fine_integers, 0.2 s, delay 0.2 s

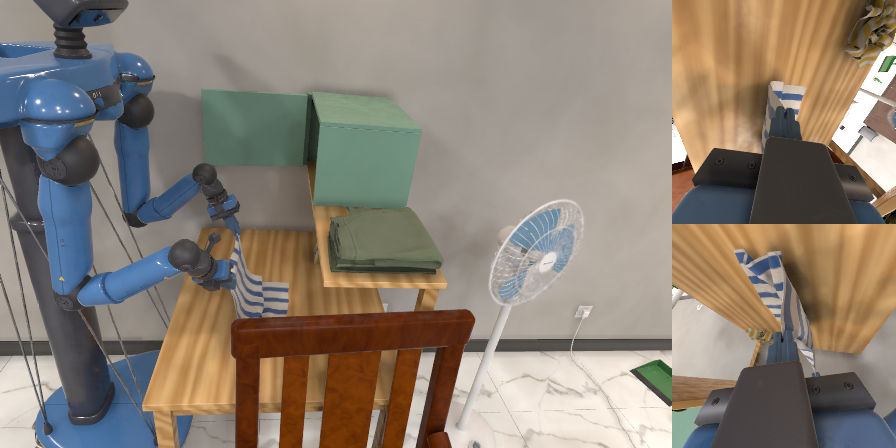R 401 -127 183, 40 51 -76, -91 22 -34, 2. L 390 152 198, 44 1 -90, 90 1 44, 2. Base. Camera 528 -1119 932, 14 87 -47, 99 -10 10
40107,-12696,18264,-16159,18241,1591,187,38988,15163,19809,19589,19835,4582,183,0,0,0

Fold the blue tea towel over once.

35412,-12735,14922,-16980,18533,2479,0,34132,15196,16422,20230,20513,3517,49,2,-6,1
